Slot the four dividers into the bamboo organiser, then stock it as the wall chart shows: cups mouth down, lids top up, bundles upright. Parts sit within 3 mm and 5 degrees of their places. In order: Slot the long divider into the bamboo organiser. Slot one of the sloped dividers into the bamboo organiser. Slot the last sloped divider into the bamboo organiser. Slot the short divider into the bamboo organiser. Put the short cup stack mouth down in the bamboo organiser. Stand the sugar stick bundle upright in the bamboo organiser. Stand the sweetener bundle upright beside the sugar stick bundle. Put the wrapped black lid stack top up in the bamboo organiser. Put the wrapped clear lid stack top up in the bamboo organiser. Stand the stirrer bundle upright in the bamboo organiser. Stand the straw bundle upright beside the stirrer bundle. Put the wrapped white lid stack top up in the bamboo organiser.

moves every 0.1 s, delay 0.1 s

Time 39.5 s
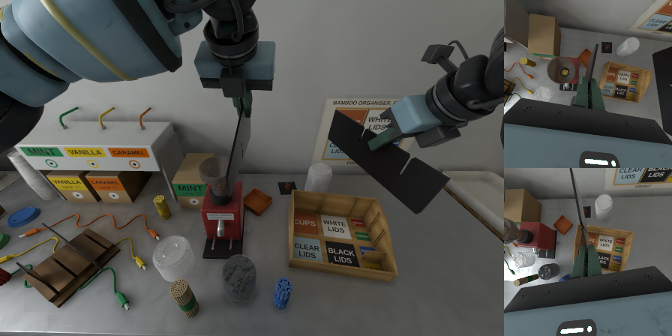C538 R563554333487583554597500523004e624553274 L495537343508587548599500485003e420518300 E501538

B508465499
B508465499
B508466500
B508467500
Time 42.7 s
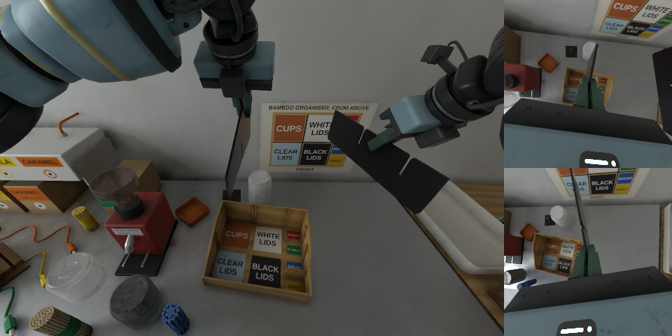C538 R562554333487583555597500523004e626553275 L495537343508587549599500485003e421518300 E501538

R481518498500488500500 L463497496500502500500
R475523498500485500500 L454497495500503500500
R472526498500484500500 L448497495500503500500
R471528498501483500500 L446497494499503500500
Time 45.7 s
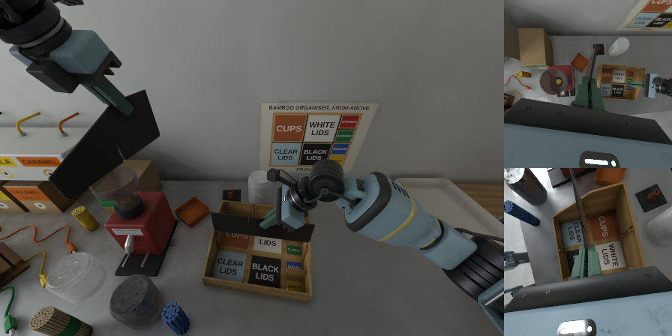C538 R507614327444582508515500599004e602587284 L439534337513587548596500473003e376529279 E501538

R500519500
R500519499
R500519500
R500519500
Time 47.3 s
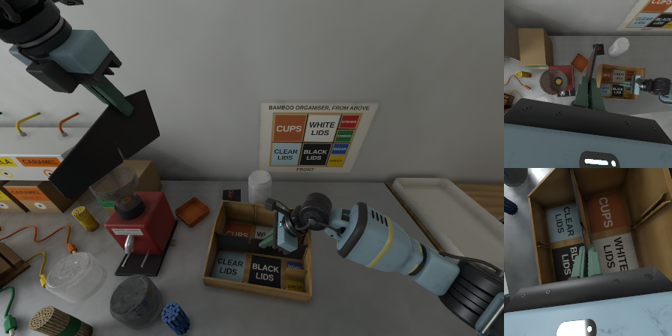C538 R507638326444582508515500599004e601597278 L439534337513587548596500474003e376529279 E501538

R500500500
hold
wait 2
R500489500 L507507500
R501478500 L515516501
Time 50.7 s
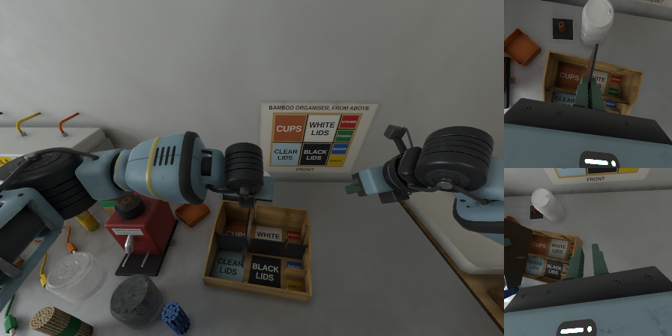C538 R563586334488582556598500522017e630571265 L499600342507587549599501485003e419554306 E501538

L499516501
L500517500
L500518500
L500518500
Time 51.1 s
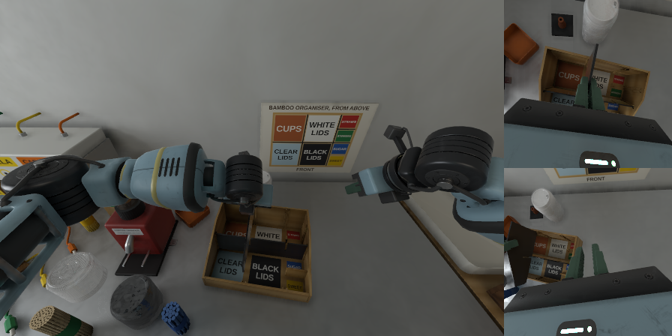C538 R563586334488582556598500522017e630571265 L499607342506587549599501486003e419557306 E501538

L500518500
L500519500
L500518500
L500518499e500507499
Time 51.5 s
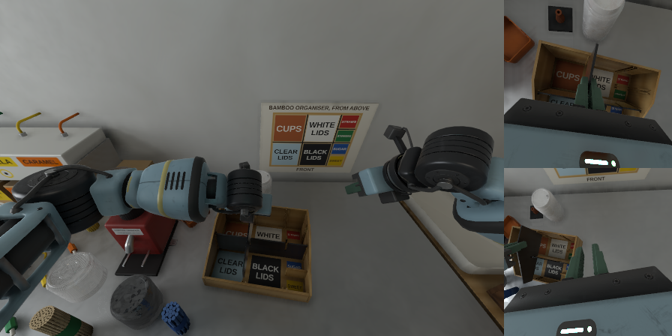C538 R563586334488582556598500522017e630571265 L499615343506587549599501486003e419562306 E501538

L500518499e501506499
L500518500
L500518500
R500501500 L500518500
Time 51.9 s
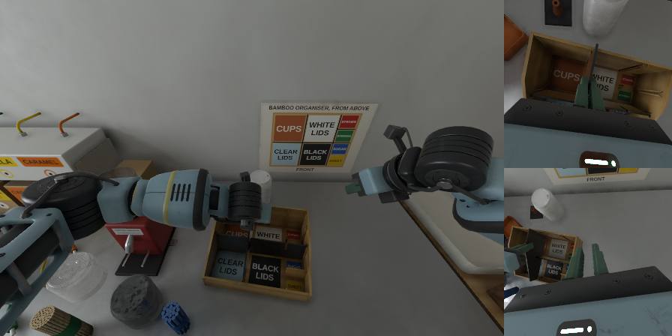C538 R563586334488582556598500522017e630571265 L499623343506587549599501486003e420566305 E501538

L500515500
L500511500
L500508500
L500507500
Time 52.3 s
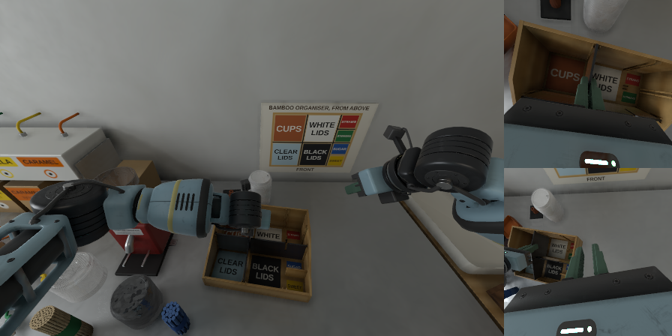C538 R563587334488582556598500522017e630571265 L499629343506587549599501486003e420569304 E501538

L500505499
hold
hold
hold
L500500500499500500513
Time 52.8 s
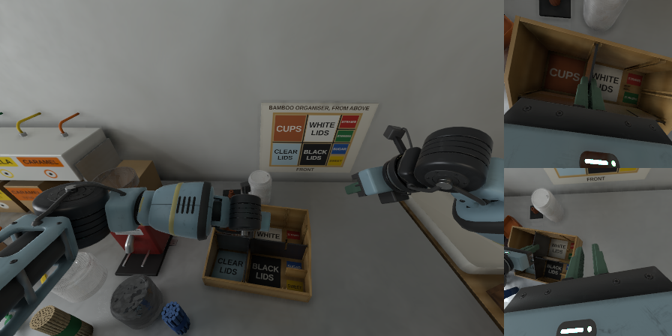C538 R563586334488582556598500522017e630571265 L499631343506587549599501486003e421571304 E501538

hold
hold
hold
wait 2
E508505
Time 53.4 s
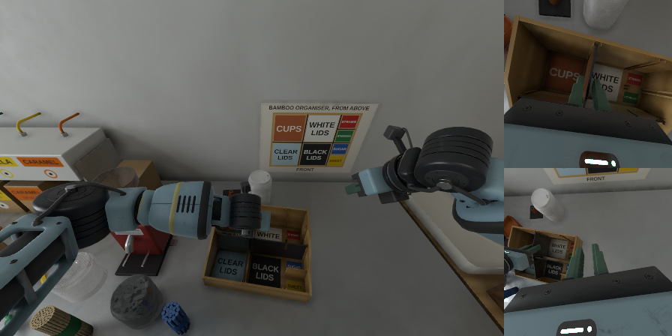C538 R563587334488582556598500522017e630571265 L499631343506587548599501486016e421570304 E501538

E529519
E552535
E563542
E552535
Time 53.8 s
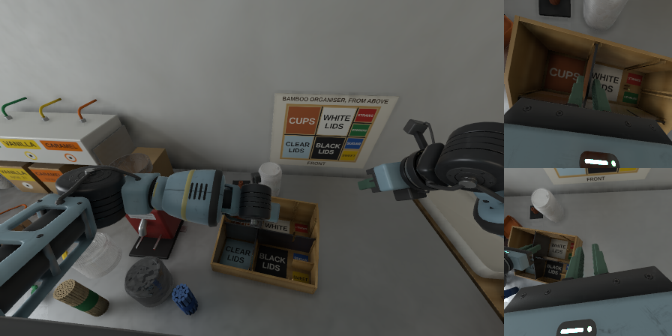C542 R572585328493582556599500513017e633570253 L510630343511587548597501477016e428569312 E507542

hold
hold
hold
hold
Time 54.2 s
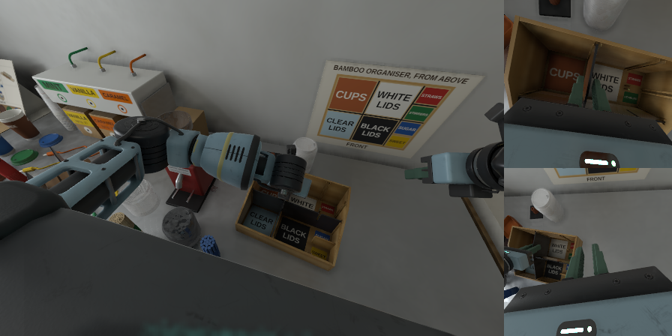C549 R589583314503582557600500495017e635567230 L529627340519587545592501460016e444567324 E517549

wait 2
L500499500
L500490500
L498479500500500500509
L492468500501499500500
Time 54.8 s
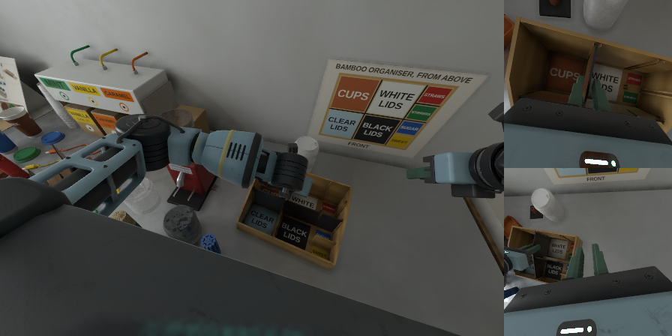C549 R589583314503582557600500495017e635567230 L530625340519587545591501459016e444566325 E517549

L483463500501497500500e484478505
L469467500501495499500e472479504
L456473500501493499500
L450476500501492500500
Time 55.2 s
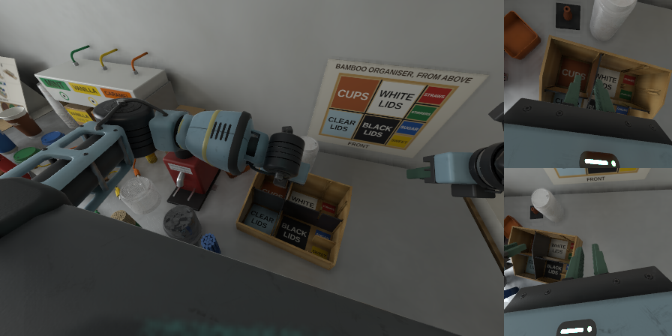C549 R589583314503582557600500495017e635567230 L522611340518586547593501463025e437558327 E517549

L450476500501492500500
L451476500501492500500
L450477500501491500500e458485491
L450477500501491501500e458484488
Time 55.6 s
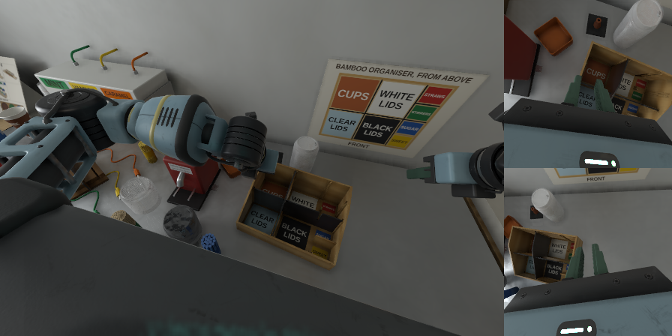C549 R589583314503582557600500495017e635567230 L501601340513586550597500474025e418553325 E517549

L450477500501492501500e457487484
L450475501501492500500e456487480
L450477500501492500500e457489477
L451477500501492500500e458490474
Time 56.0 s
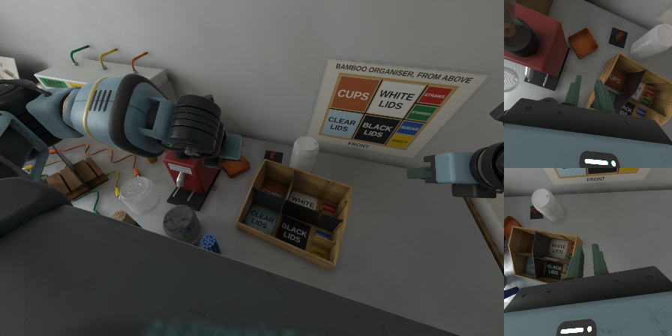C549 R589582314503582557600500495017e635567230 L479590339507585553599500487025e399546318 E517549

L451476500501491500500e459489470
L450476500501491500500
L450476500502492500500
L450480500501492500500
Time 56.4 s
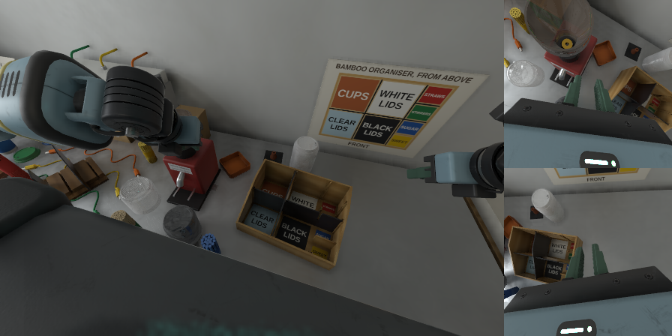C549 R589582314503582557600500495017e635567230 L457579339501584555600499499025e381542305 E517549

L449481502501491500500
L448485504501491500500
L447489505501491500500
L446493507502491501500
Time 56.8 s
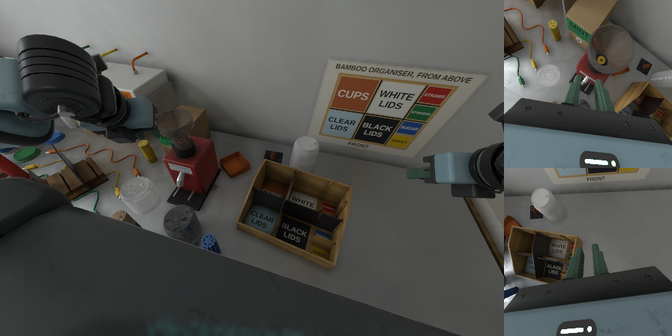C549 R589583314503582557600500495017e635567230 L435572340495583556599498512025e366543287 E517549

L446497509502491501500
L446503511501490501500
L447507512501490501500
L448511513502491501500e492507472
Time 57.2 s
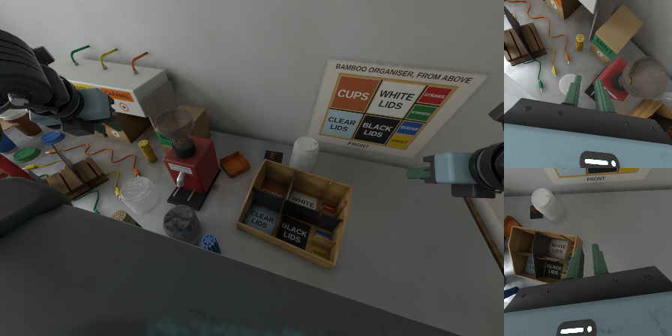C549 R589583314503582557600500495017e635567230 L411570343486582556597499526025e358545270 E517549

L450515514502491501500
L451519516502491501500
L452522517501491501500
L454523517501491501500
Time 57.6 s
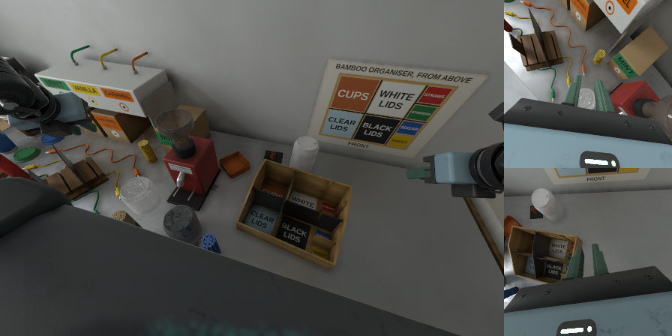C549 R589583314503582557600500495017e635567230 L389577349478580555592499539025e355547259 E517549

L455524517502491501500
L454524517502492501500
L454523517502492501500e501503504
L454523517501491501500e501504507
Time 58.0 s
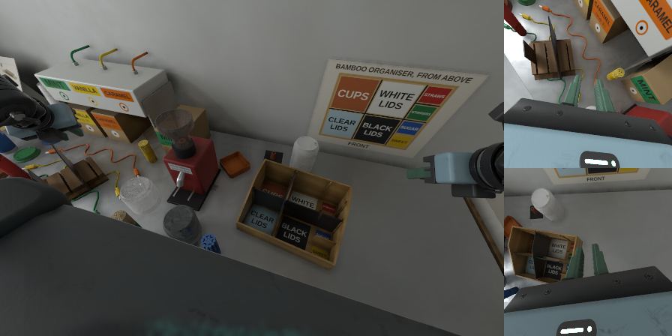C549 R589583314503582557600500495017e635567230 L368587357470579553587499550025e355546257 E517549

L455523517502491501500
L455523518502492501500
L455525517501492501500
L455524518501492501500
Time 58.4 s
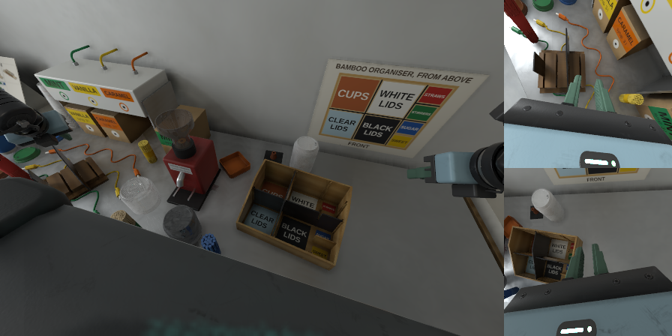C549 R589582314503582557600500495017e635567230 L348597364462577550579500561025e356547261 E517549

L455524517502491501500
L458522516502492501500
L463520515501493501500
L472516512501495500500
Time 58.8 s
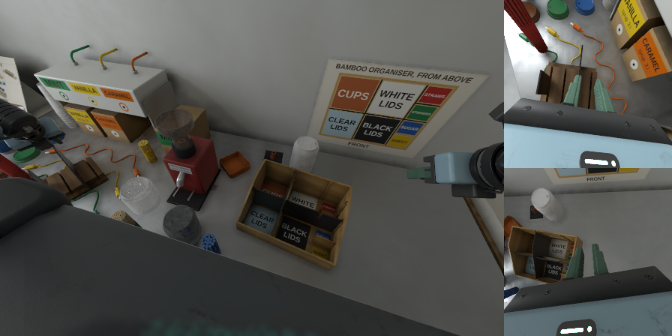C549 R589582314503582557600500495017e635567230 L328607371455576547571500570025e358548271 E517549

L481511509501496500500
L490506505
L497502502
L500500501
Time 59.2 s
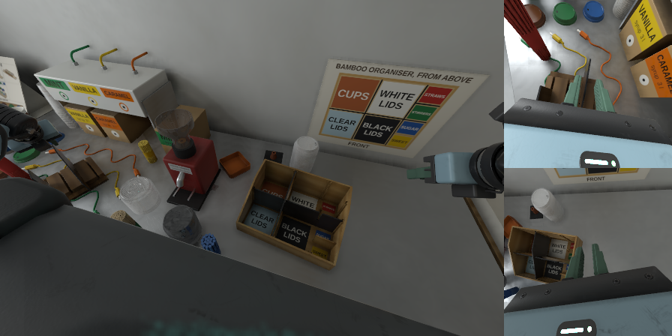C549 R589582314503582557600500495017e635567230 L318612374451575544567499574025e361549278 E517549

hold
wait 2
L501508501500499501493
L502516501
L502520501500499501494
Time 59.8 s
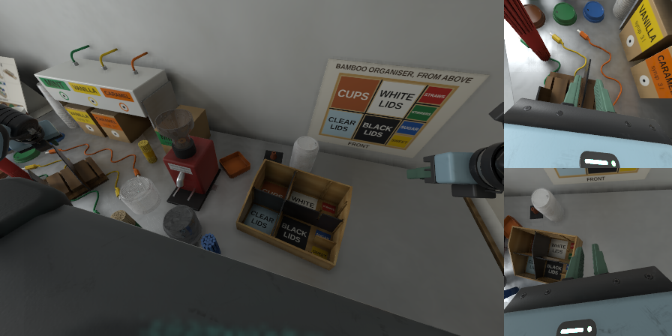C549 R589582314503582557600500495017e635567230 L319614375451575544566499575021e362550279 E517549

L501520500
L501519500
L500516500
L501510500
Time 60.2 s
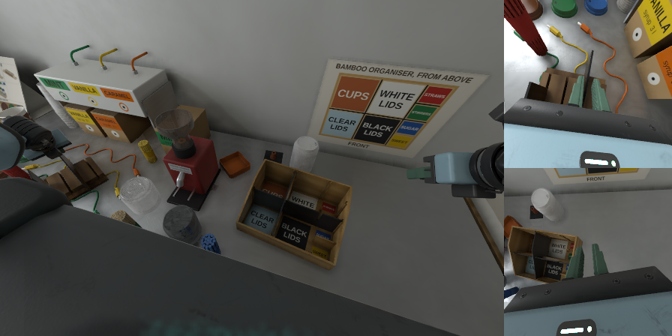C549 R589582314503582557600500495017e635567230 L319622375450574544566500575015e363552282 E517549

L500504500
hold
hold
L500500500500500500494
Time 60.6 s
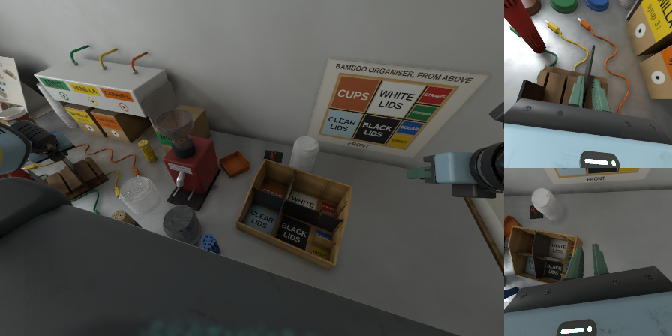C549 R589582314503582557600500495017e635567230 L319625375450574544566500575015e364553283 E517549

hold
L500500500500500500497
hold
L500500500500500500497
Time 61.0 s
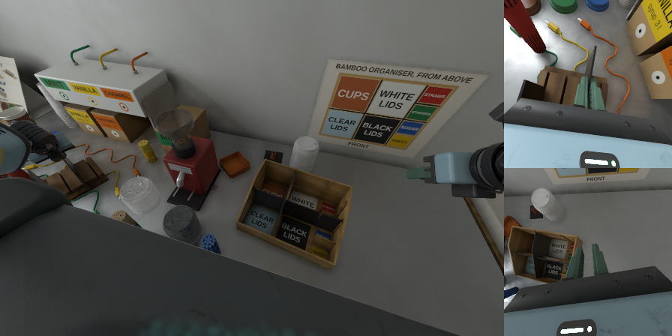C549 R589582314503582557600500495017e635567230 L319625375450574544566500575004e364553283 E517549

hold
hold
L501500501500500500504
hold
hold
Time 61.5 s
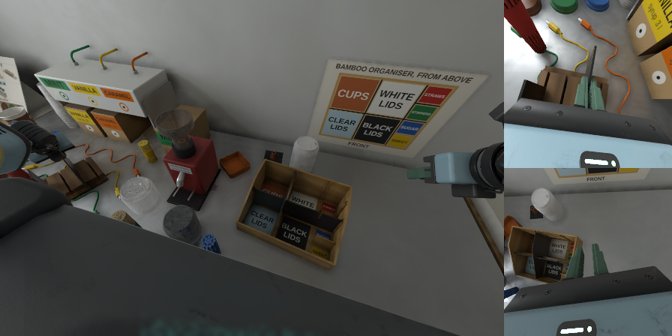C549 R589582314503582557600500495017e635567230 L319625375449574543566501576003e364553283 E517549

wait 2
R500492500 L501489500
R500483500 L504477500
R500475500 L513467498500502499500
R500473499 L525464495500504499500
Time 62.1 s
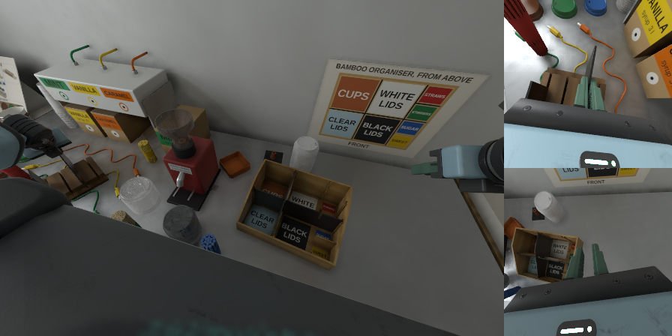C549 R589578314503582557600500494017e635566231 L321618375450574544566500575003e363551281 E517549

R500475500 L534463492500505500500
R500481500 L540465492500506500500
R500490500 L542466492500507500500
R500496500 L543466492500507500500e494499484
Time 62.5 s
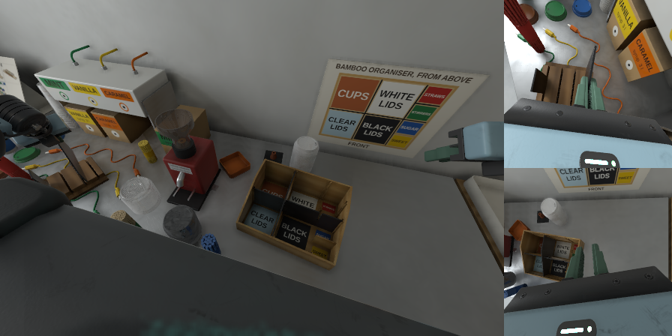C549 R589568314503582557600500494017e634562235 L336603372454575548572500569003e359547271 E517549

Re501497500 L544466492500507500500e496502487
L544467492500507500500
L543465492500507499500
L543469491499507499500
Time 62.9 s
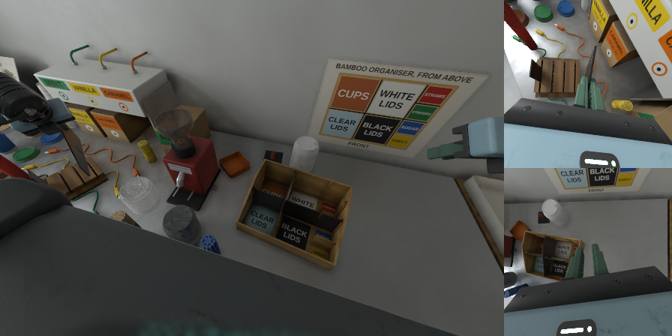C549 R589567314503582557600500494017e634560235 L355588368459574553579500561003e357547265 E517549

L544467492500507500500
L544466492500507500500
L544466492500507500500
L544467492500507500500
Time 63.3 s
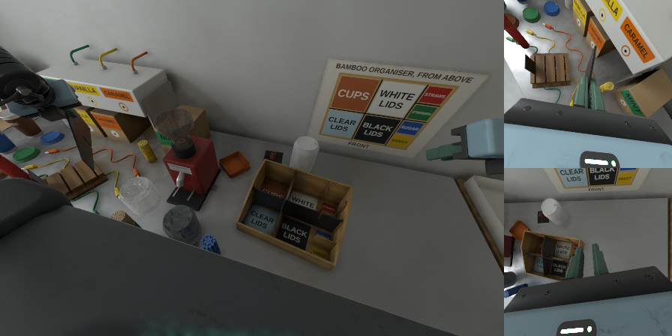C549 R589567314503582557600500494017e634560235 L374573364465574557585499553003e357546266 E517549

L544467492500507500500
L544466492500507499500
L543467492499506499500
L543467492500506500500
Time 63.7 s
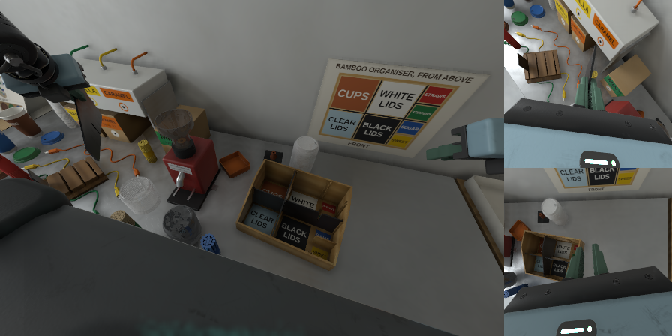C549 R589567314504582557600500494017e634560235 L393559360472574560590499544003e359544273 E517549

L544467492500507500500
L544468491500507500500e515484528
L546470491500507500500
L548473491500507500500
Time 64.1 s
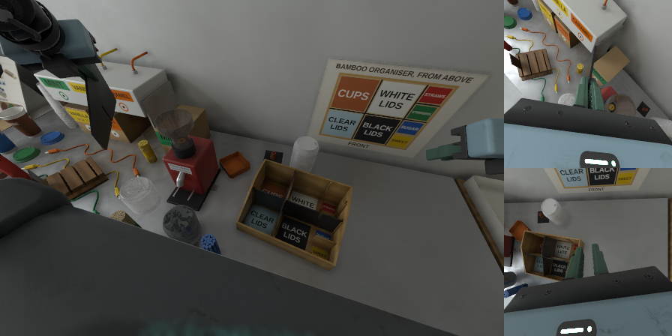C549 R589567314504582557600500494017e634561235 L412544357478574563594499535003e365540285 E517549

L550479490500508500500
L551483490500508500500
L553490490500508499500e526481525
L555497490500509499500e527478521
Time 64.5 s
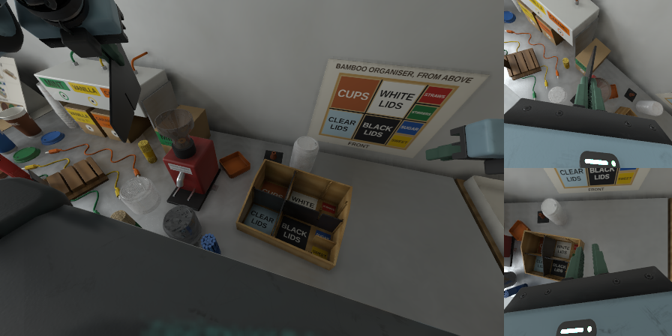C549 R589567314504582557600500494017e634560235 L434536352485574565597499523003e375532298 E517549

L554504489500509500500e526477517
L553510489500509500500e526480516
L552516489500509500500e530486518
L551521490499508500500e531494521
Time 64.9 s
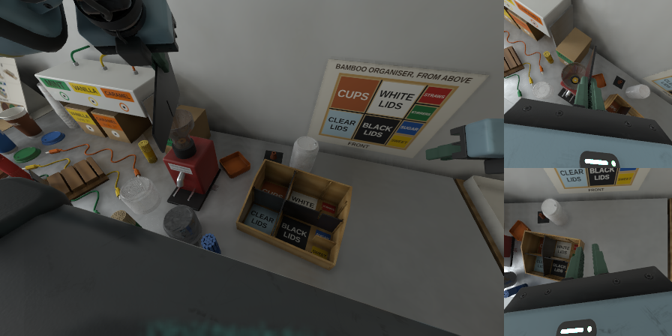C549 R589568314504582557600500494017e634560235 L458538348494574567599499510003e387523306 E517549

L549524490500508500500e532497520
L548527490500508500500
L547527490500507499500
L547528490500507499500
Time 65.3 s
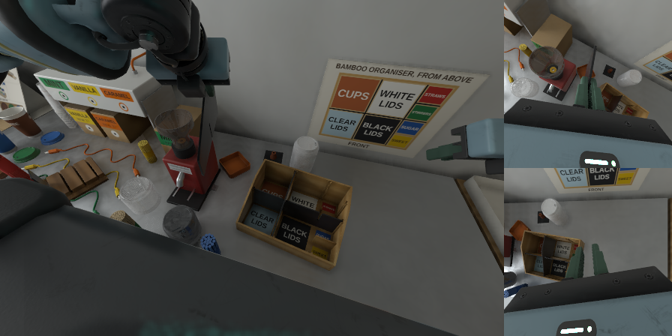C549 R589567314504582557600500494017e634560235 L479549343501574567600500499003e401521315 E517549

L547528490500508500500
L547528490500508500500
L547527490500508500500e541507511
L547527490500507500500e542508509
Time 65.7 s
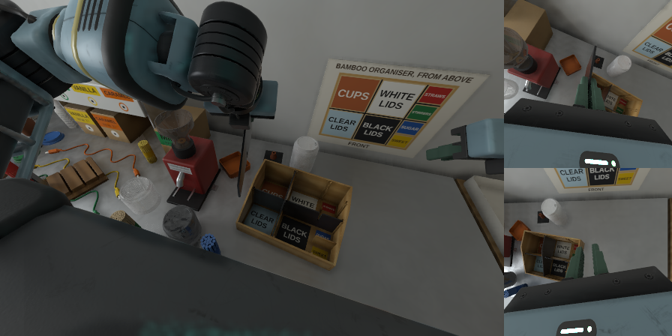C549 R589567314504582557600500494017e634560235 L500561339508574567599500488003e419524322 E517549

L547527490500507500500e543509507
L547529490499508500500
L547527490500508499500
L547527489500508499500
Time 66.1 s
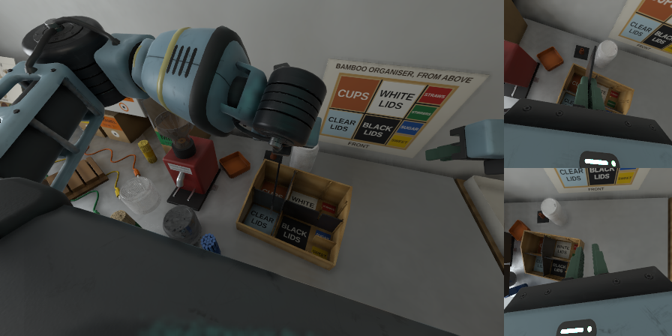C549 R589568314504582557600500494017e634561235 L520573335515574565597500477003e438529325 E517549

L547527489500508500500
L547527490500507500500
L546526490500507500500e538514493
L542524491500507500500e534512492
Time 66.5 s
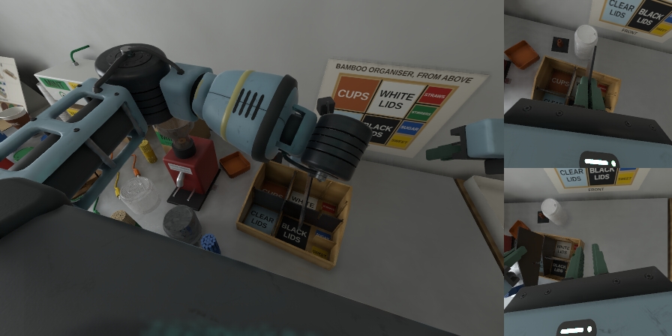C549 R589567314504582557600500494017e634560235 L541586331522574564594500467003e456537325 E517549

L534519493500506499500e527511492
R500500500 L525515495500504500500
L514507497500502500500
L506504498
